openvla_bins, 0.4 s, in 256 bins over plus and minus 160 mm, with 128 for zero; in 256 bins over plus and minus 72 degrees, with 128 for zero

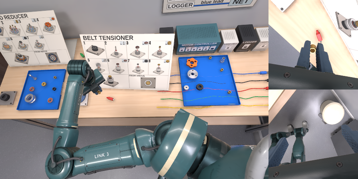R 778 159 433, 10 38 92, 85 45 -28, 110. L -173 6 739, 11 38 92, 79 -59 15, 13. Base. Camera 790, -10 -39 -92

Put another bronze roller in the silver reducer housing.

128 128 128 128 128 128 255 48 145 156 126 125 119 19 128 128 128
